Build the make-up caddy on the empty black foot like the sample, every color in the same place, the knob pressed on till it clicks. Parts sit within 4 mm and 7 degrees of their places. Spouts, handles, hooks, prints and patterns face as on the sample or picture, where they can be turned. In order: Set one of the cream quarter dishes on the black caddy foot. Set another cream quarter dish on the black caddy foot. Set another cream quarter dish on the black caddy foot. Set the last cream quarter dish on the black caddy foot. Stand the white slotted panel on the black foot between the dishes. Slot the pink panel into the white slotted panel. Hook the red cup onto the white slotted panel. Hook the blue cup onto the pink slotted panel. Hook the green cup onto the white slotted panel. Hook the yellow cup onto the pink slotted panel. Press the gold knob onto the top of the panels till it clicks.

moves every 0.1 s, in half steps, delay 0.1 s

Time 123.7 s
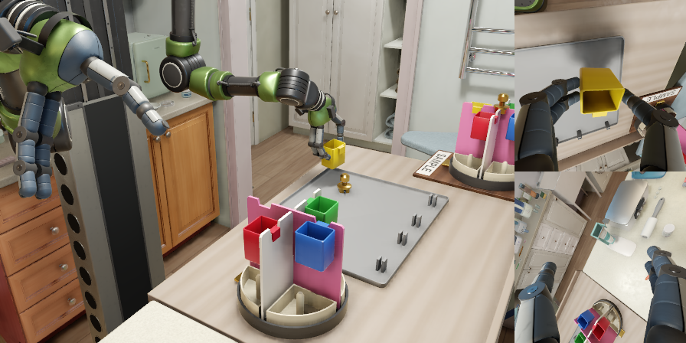C525 R456546362536573441410544499126t500425646i512574647m488574647e398571455 L546625554530595512570470565053t500535645i512465646m488465647e445578584

L446432376502532498500
L445438374499532496500
L445444371497534496500
L444450369497536496500
L444458367498540498500
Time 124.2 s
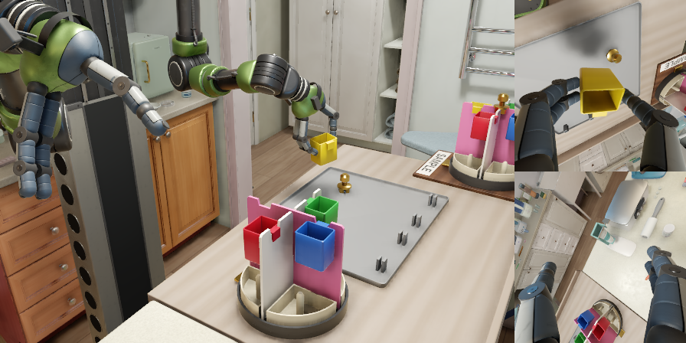C525 R456546362536573441410544499126t500425646i512574647m488574647e398571455 L535611529534594507582467547053t500535645i512465646m488465647e450578585

L441464365498542498500
L443468365498546500500
L443474363498548500500
L443478363498552502500
L443480363501556504500
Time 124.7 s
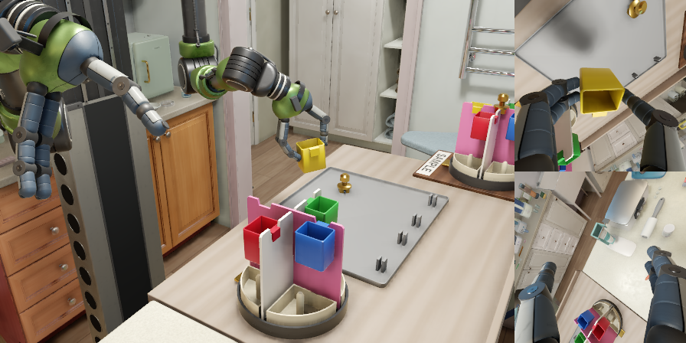C525 R456546362536573441410544499126t500425646i512574647m488574647e398571455 L524604502536593496591466522053t500535645i512465646m488465647e456579578

L443482363501562506500
L443484365502566510500
L443484365502570510500
L447484370500572512500
L452486377499572513500
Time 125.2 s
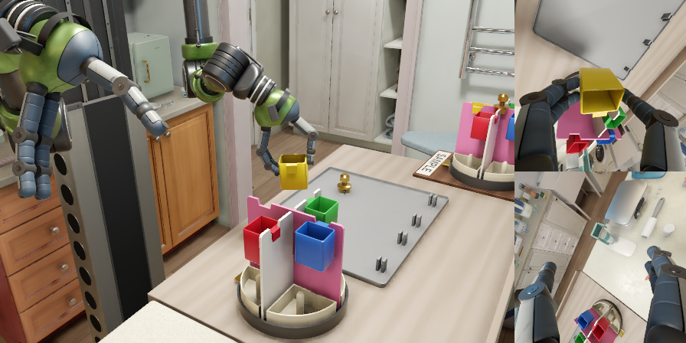C525 R455546362536573441410544499126t500425646i512574647m488574647e398571455 L513601473527595484594470482053t500535645i512465646m488465647e460578565

L461492398496564511500
L470504424496548509500
L482510455495532507500
L492510479
hold
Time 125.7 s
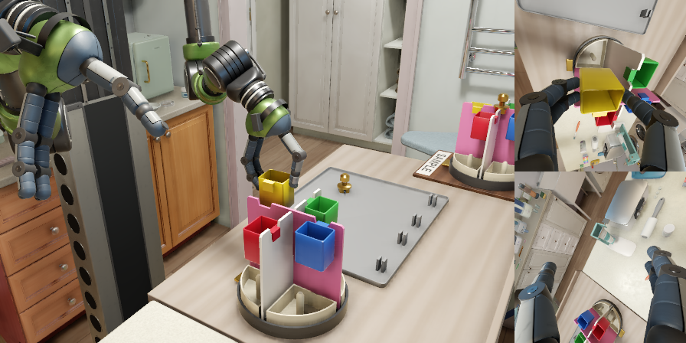C525 R455546362536573441410544499126t500425646i512574647m488574647e398571455 L505600453513596476581476447053t500535645i512465646m488465647e462577556

hold
hold
hold
L498500498504498497500
L494500493507498496500
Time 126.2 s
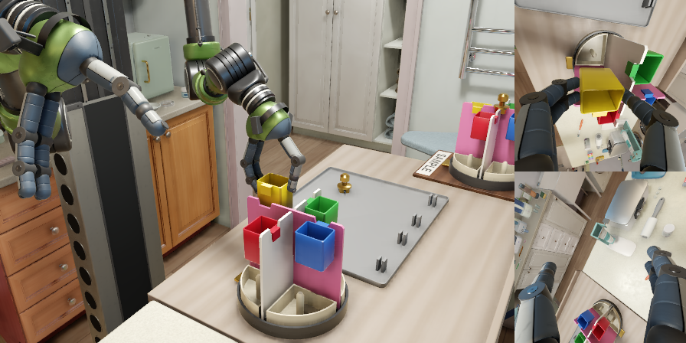C525 R455546362536573441410544499126t500425646i512574647m488574647e398571455 L504601452511596474580476444053t500535645i512465646m488465647e462577556

L492502491509498496500
L492506491509500496500
L493510495507500496500
L495512497
L498516500502500498500
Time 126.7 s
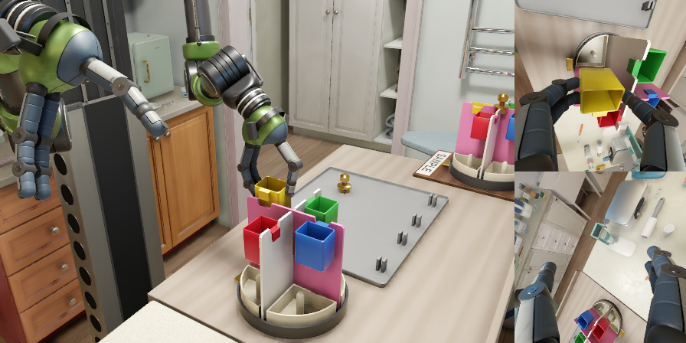C525 R455546362536573441410544499126t500425646i512574647m488574647e398571455 L503603450513597480579477444053t500535645i512465646m488465647e463576553

L501518504
L501522504
L499524504498500500500
L499524504496500503500
L501524504495500503500
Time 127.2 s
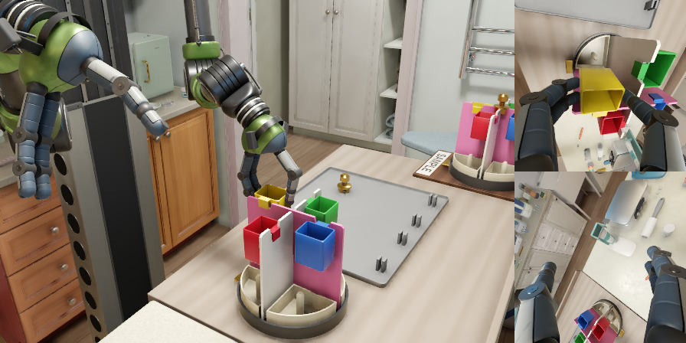C525 R455546362536573441410544499126t500425646i512574647m488574647e398571455 L503607450514597480579477444053t500535645i512465646m488465647e462576553

L501520504495500503500
L501516504495500503500
hold
hold
hold
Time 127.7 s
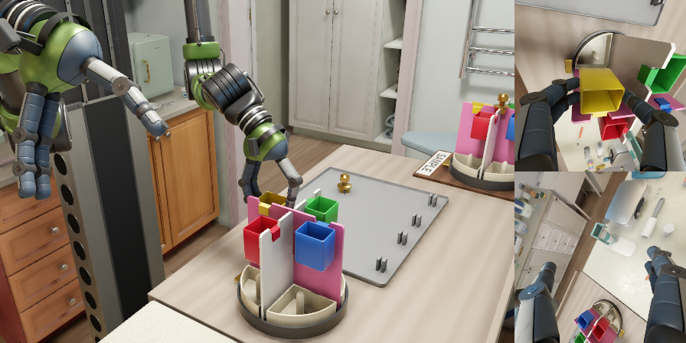C525 R455546362536573441410544499126t500425646i512574647m488574647e398571455 L503610450512597478580477444053t500535645i512465647m488465647e462577555

hold
Lt500492499i500507499m500507499
Lt500501500i500501500m500501500
Lt500502500i500498500m500498500
Lt500502500i500497500m500497500
Lt500503500i500496500m500496500
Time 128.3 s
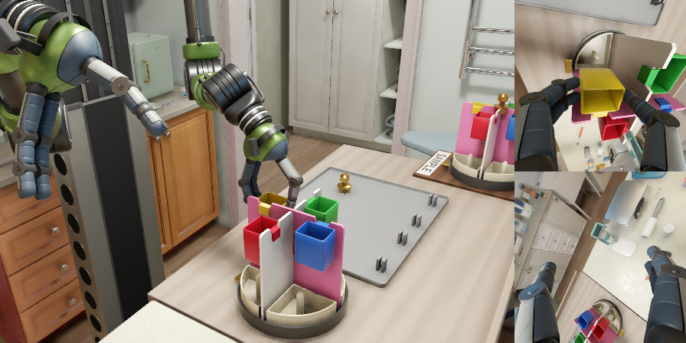C525 R455546362536573441410544499126t500425646i512574647m488574647e398571455 L503610450512597477580477444057t500537645i512463647m488464647e462577555

Lt500508500i500493500m500493500
Lt500507500
Li500496500
hold
hold
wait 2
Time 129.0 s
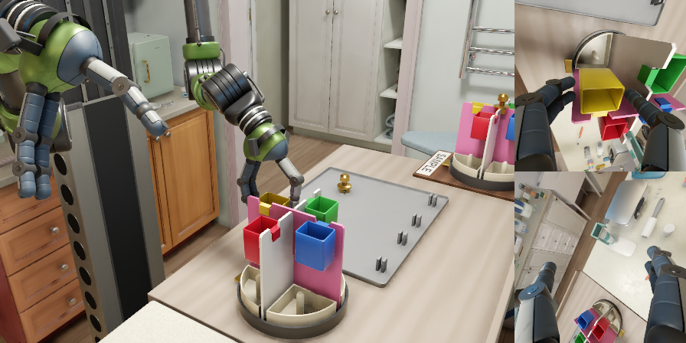C525 R455546362536573441410544499126t500425646i512574647m488574647e398571455 L503610450512597477580477444071t500545645i512457647m488456647e462577555

hold
L498478502
L501458506500498500500
L507448525497484496500
L517454552495468495500
L529474582493450495500
L542490606491438496500
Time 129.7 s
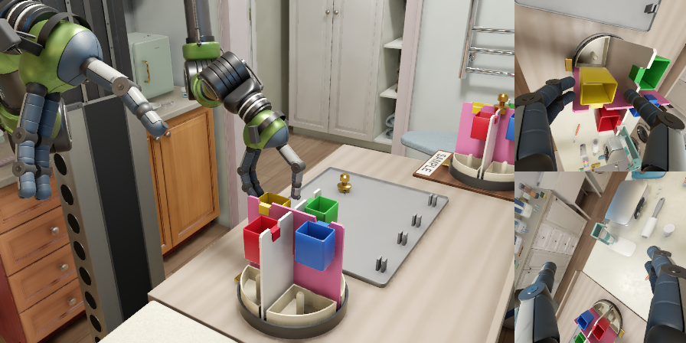C525 R455546362536573441410544499126t500425646i512574647m488574647e398571455 L504605452514596477582476448071t500545645i512457647m488456647e462577556

L552504622489432498500
L559514629488430500500
L562522630488432502500
L564528630488436502500
L565532627488440502500
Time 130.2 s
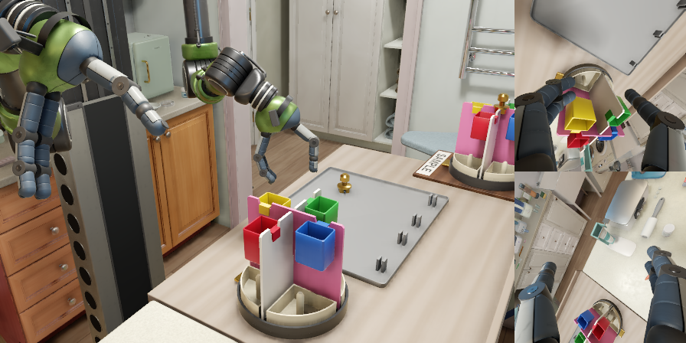C525 R455546362536573441410544499126t500425646i512574647m488574647e398571455 L515605475525595479596473493071t500545645i512457647m488456647e459579569

L567538627488444502500
L569542625489448504500
L568546623489452504500
L570548620489456506500
L569552618491458506500
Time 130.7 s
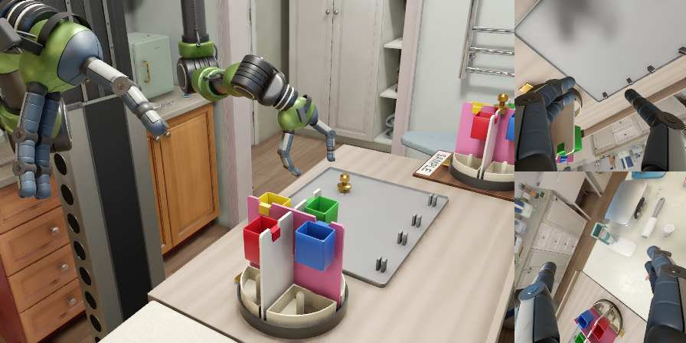C525 R455546362536573441410544499126t500425646i512574647m488574647e398571455 L528612500530594481592477532071t500545645i512457647m488456647e455579580

L571554618491460508500
L569554618492462510500
L569552618492462512500
L567552619493462516500
L565548615496464519500
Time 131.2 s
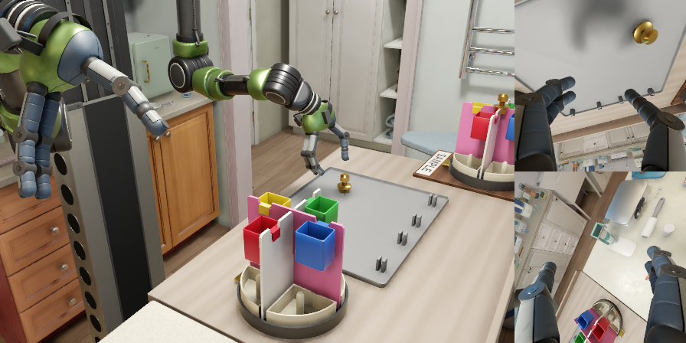C525 R456546362536573441410544499126t500425646i512574647m488574647e398571455 L543623524528594483581486557071t500545645i512457647m488456647e450578582

L562544610496468521500
L552536595498474521500
L540530575500482518500
L524518548500488512500
L512508526
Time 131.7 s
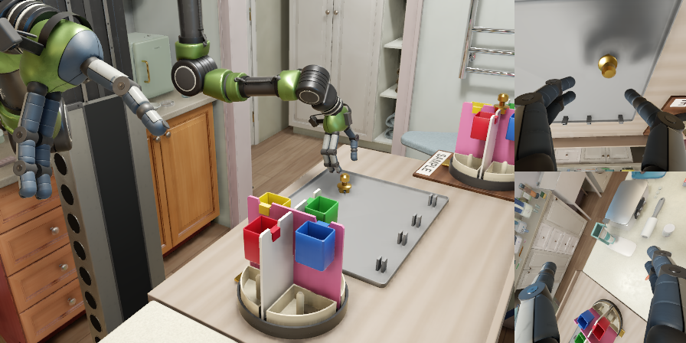C525 R456546362536573441410544499126t500425646i512574647m488574647e398571455 L554632544518597485568498573071t500545645i512457647m488456647e454579577

hold
hold
L498500502500500500500
hold
hold
L498524500t500491500i500508500m500508500
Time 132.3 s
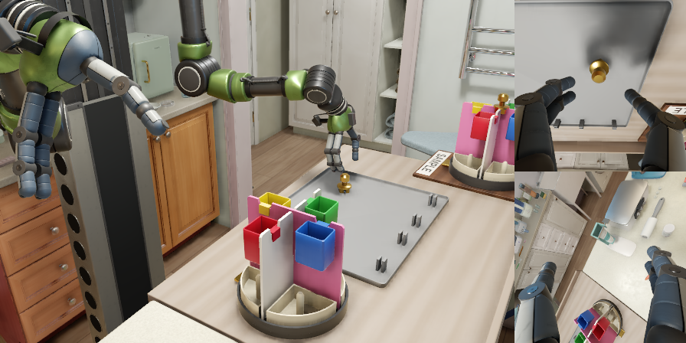C525 R456546362536573441410544499126t500425646i512574647m488574647e398571455 L555633547516598486566500575071t500545645i512457647m488456647e456579576

L496546501t500487500i500512500m500512500
L496560501t500488500i500512500m500512500
L496560503i500507500m500507500
L498542502t500496500
Li500503500m500503500
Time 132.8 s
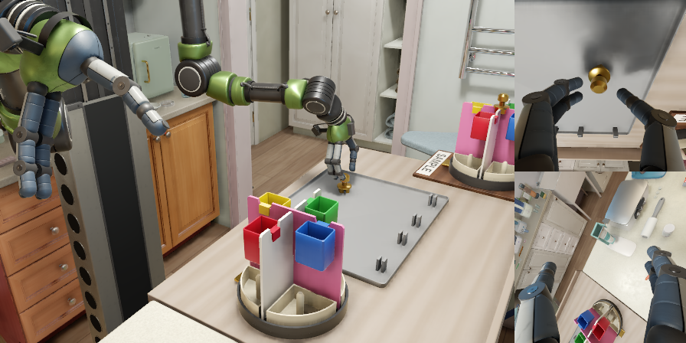C525 R456546362536573441410544499126t500425646i512574647m488574647e398571455 L555641547515598486567500575047t500532645i512468647m488468647e456579576

Lt500497500
Lt500491498i500508498m500508498
Lt500499500i500502500m500501500
Lt500494499i500506499m500506499
Lt500498501i500503501m500503501
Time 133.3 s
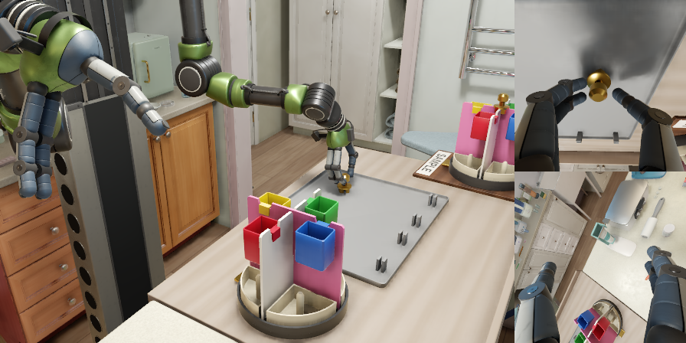C525 R456546362536573441410544499126t500425646i512574647m488574647e398571455 L555644547516598486567500575035t500526644i512474646m488473646e456579576

Lt500497501i500504501
Lt500497501i500504501m500504501
Lt500496500i500505500m500505500
Lt500495500i500506500m500505500
Lt500495500i500506500m500505500
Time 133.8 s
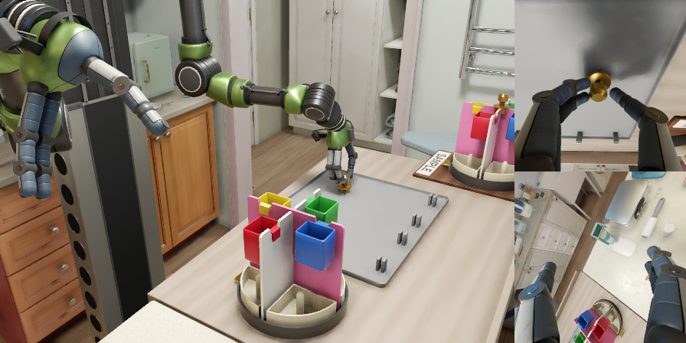C525 R456546362536573441410544499126t500425646i512574647m488574647e398571455 L555644547516598486567500575026t500522645i512479647m488478647e456579576

Lt500496500i500506500m500505500
Lt500501500i500501499m500505500
Lt500495498i500505498m500504499
Lt500482492i500514494m500512495
Lt500472486i500521491m500519491
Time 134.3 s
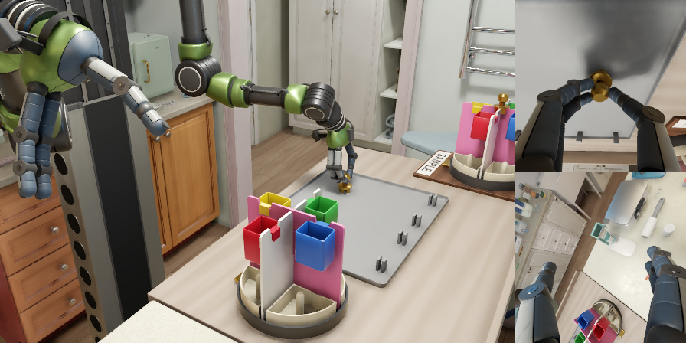C525 R456546362536573441410544499126t500425646i512574647m488574647e398571455 L555644547516598486567500575019t500520646i512483647m488483647e456579576

Lt500478490i500517493m500516493
L498488502t500480491
L498468502i500518493m500517493
L494446491498502498500
L486430470493508497500
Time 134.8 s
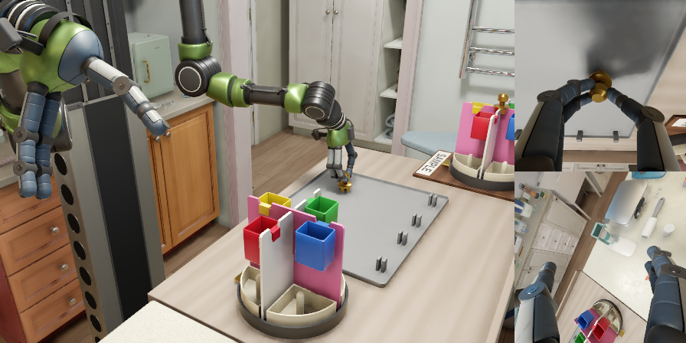C525 R456546362536573441410544499126t500425646i512574647m488574647e398571455 L555642547516598486567500575015t500516644i512484646m488483646e456579576

L476418444491516496500
L466414423491522494500
L461410410493524493500
L457412403493524493500t500478490i500520492m500519492
L457412401494524493500t500475488i500522490m500522490
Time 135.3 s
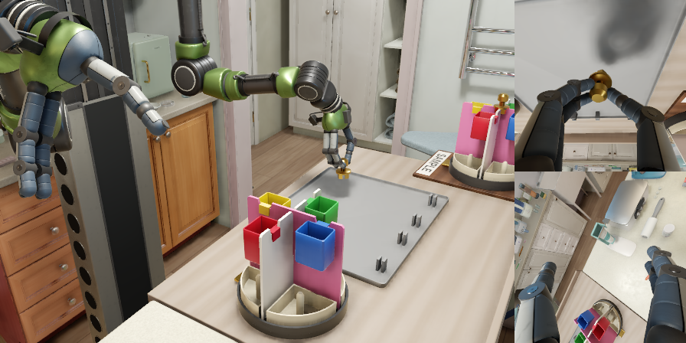C525 R456546362536573441410544499126t500425646i512574647m488574647e398571455 L551627536517596480574501568015t500516644i512484646m488483646e453579578

L459412398494524493500t500473486i500524489m500524489
L459412398494524493500
L456414397494524493500
L456418395495522495500
L455420393495522495500
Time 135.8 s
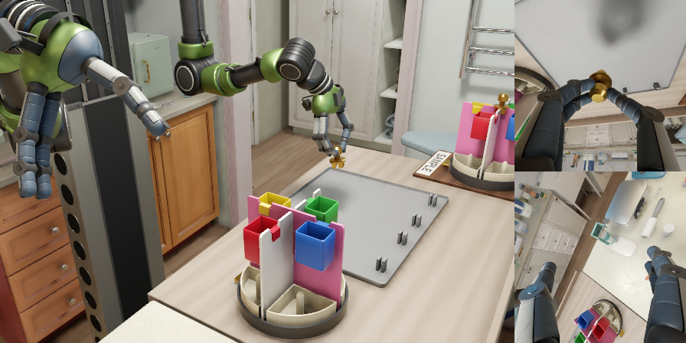C525 R456546362536573441410544499126t500425646i512574647m488574647e398571455 L543609515519595474584499555015t500516644i512484646m488483646e456579577

L455424391495520497500t500475488i500522490m500522490
L452430387498518498500t500475487i500523490m500523489
L452438385498516498500t500479491i500519493m500519492
L451446381500516500500t500481492i500517493m500517492
L450454378500514502500m500517493
